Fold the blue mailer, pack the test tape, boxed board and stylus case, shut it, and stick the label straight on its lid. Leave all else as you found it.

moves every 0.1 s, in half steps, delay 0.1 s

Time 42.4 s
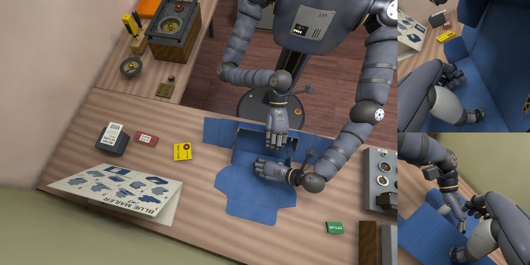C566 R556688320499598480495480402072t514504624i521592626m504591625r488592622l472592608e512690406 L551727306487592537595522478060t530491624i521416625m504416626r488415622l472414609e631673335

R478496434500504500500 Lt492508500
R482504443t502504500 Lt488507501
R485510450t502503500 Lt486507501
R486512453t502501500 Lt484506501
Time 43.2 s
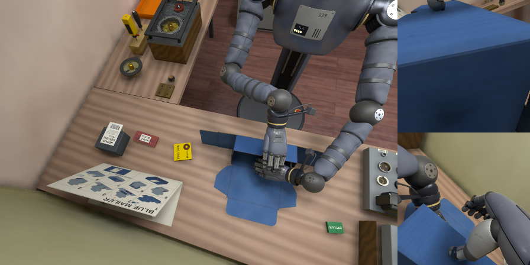C566 R550686301498598480493480402071t515506625i521592626m504591625r488592622l472592608e515681395 L551727307487591539595522479062t529493624i521416625m504416626r488415622l472414609e631673335

R498534492t502498500 Lt475503499
Rt502497500 Lt473502499
Lt469501498
R497528494t502494500 Lt470500498
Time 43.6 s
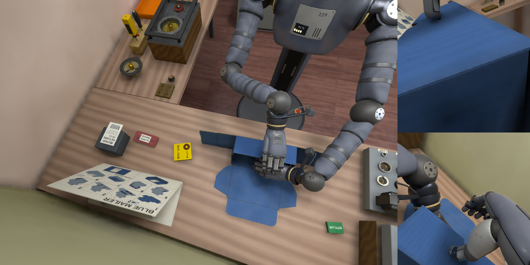C566 R550687301498598479493479402070t514506624i521592626m504591625r488592622l472592608e516681396 L551726307487591539595522480062t526493624i521416625m504416626r488415622l472414609e632673335

Rt503494500 Lt468499497
Rt503493500 L502534492t466499496
Rt503492500 L498526483t468499497
L494516471
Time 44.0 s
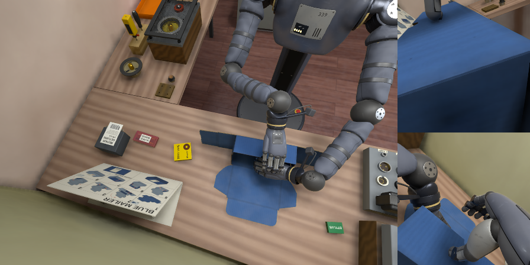C566 R551687301498598479493479402071t514505624i521592626m504591625r488592622l472592608e516681396 L551726308488591539596521480061t523492624i521416625m504416626r488415622l472414609e632673335

Rt503493500 L490502462498500508500t472499497
L492492454494498506500t488500499i500501500m500501500r500502500l501501500
L506490439485496503500t506496501i500503500m500502500
L520486426474494501500t515488501i500506500m500504499r500503500l500503500
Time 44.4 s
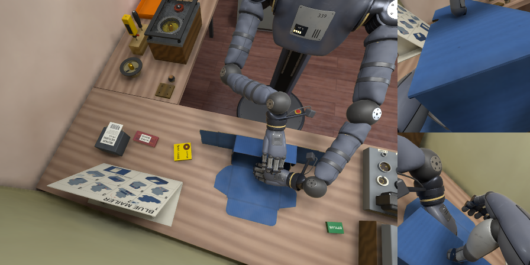C566 R550687300499598480493480402075t515501625i521592626m504591625r488592622l472592608e516681395 L550724299486593535596522481058t500489623i521416625m504416626r488416622l472414610e627670334

L539476425469490498500t513475497i500513499m500507499
L552466435468484495500t506500500i500503500m500503500r500503500e591492474
L560450449475478492500m500502500r500503500l500503500e614486478
Rt501498500 L562436469483472490500t501511502i500497500m500501500r500504500l500504500
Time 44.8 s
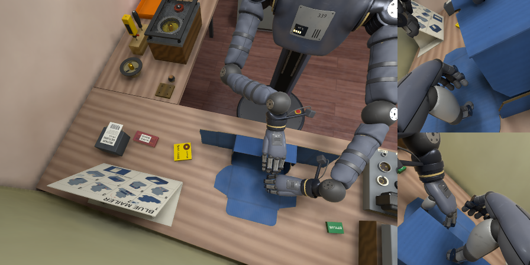C566 R550687300499598481493481402076t516500624i521592626m504591625r488592622l472592608e516680395 L559718284487598512598515486038t515476623i521425625m504421625r488419622l472417610e636666330

Rt502499500 L559424486492468491500m500502500
L556418495496466491500t500498500i500502500m500503500r500504500
Rt502500500 L554416499498466492500t500492499i500504500m500501500l500502500
L553420501498464492500t500497500i500502500m500502500r500503500
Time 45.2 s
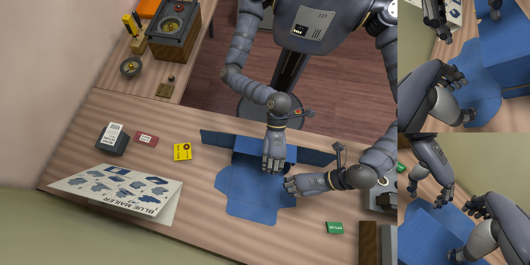C566 R550687300499598481493481402076t515500624i521592626m504591625r488592622l472592608e516680395 L574699281493600502599507512042t515481624i521424625m504424625r488424622l472421610e664658328

Rt502500500 L551430509498464492500t500493499i500503500m500502500l500503500
L547442518500464493500t501485497i500508499m500506499r500502500l500503500e562460508
Rt502499500 L541460533499464497500t500499500i500501500m500500501r500502500e565466515
L536474549497464501500t501493499i500505499m500503500r500502500l500502500e564480521
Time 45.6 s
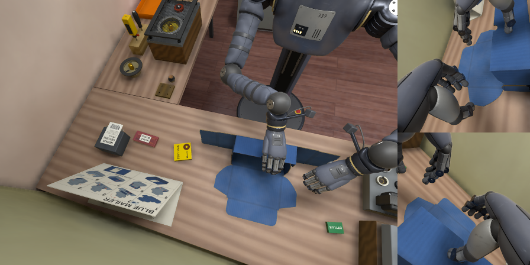C566 R550687300499598481493481402074t515503624i521592626m504591625r488592622l472592608e516680395 L584686285497600499594503535027t515471623i521430625m504428625r488426622l472424609e674651329

L533494567499464502500t499508502i500498501m500501501
R498528499497502501500t502496500 L528506576498464503500t500505501i500500501m500503500r500502500l500502500
L525514584497464505500
L522516589496464507500t500501501r500502500l500502500
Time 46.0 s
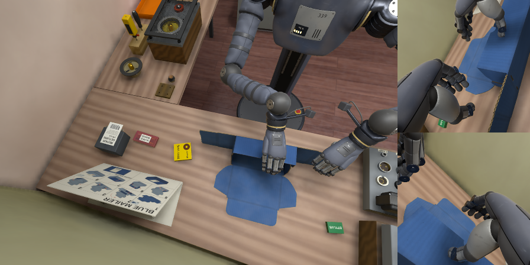C566 R550687300499598480492480402072t515504624i521592626m504591625r488592622l472592608e516681395 L591685302495600494579507561032t515476624i521429626m504429625r488429622l472426609e690649337

Rt502495500 L522516589496464507500i500501500m500501500
Rt503494500 L521516586496466507500t500501500i500502500l500502500
L516514567499474506500t500499500i500501500m500501500
L510510543500482504500
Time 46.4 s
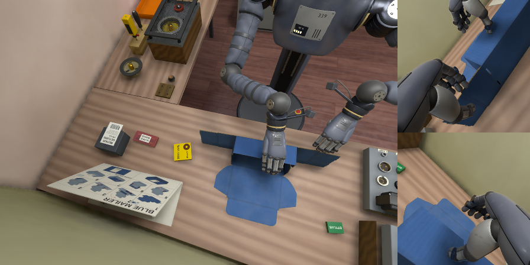C566 R550687300499598480492480402072t515504624i521592626m504591625r488592622l472592608e516681395 L595688319492599489563513577031t515477625i521431626m504430625r488430622l472428610e695651340

Rt503494500 L503506518t500499500
Rt503494500 L500504504
Rt503494500 L499502497501500498500
Rt503494500
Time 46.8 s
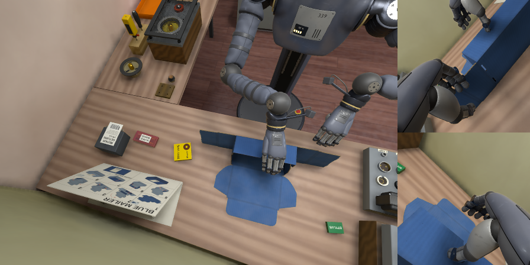C566 R550687300499598480492480402074t515503625i521592626m504591625r488592622l472592608e516680395 L596688323491599489558514580030t515476625i521431626m504431625r488430622l472428610e695653341

hold
hold
L498502496
Rt502496499
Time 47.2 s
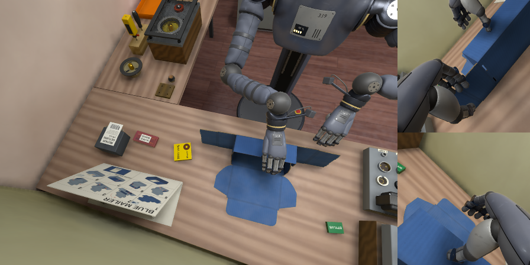C566 R550687300499598480492480402076t515500625i521592626m504591625r488592622l472592608e516680395 L596688323492599488558514580030t515476624i521431626m504431625r488430622l472428610e695653341

Rt502497499 L499510497
L501524498
Rt502499500 L503542499
L503560502
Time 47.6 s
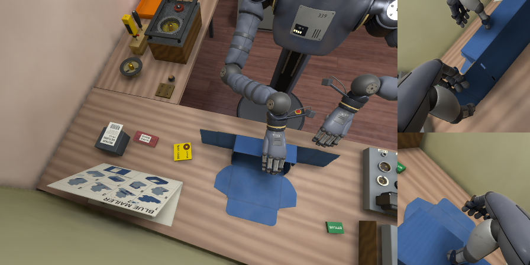C566 R550687300499598481492481402077t515499624i521592626m504591625r488592622l472592608e516680395 L596691323492599489558514580030t515476624i521431626m504431625r488430622l472428610e695653341

Rt502500501 L503560502e506516510
L502546501e503510506
L499526490500502500500e501502503
Rt502498500 L495510476500504500500
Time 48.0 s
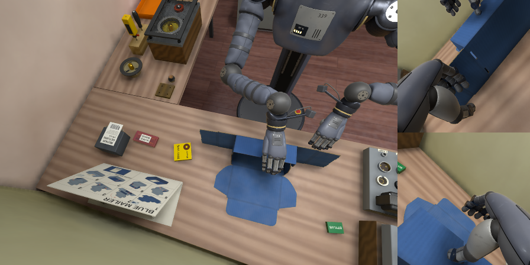C566 R550687300499598481492481402074t515502624i521592626m504591625r488592622l472592608e516680395 L597702324492599489558514580030t515476624i521431626m504431625r488430622l472428610e696657343

Rt502498500 L494500462503506499500
L491496451503508499500
Rt503495500 L487496444505512499500
Rt503492500 L485496443505518499500
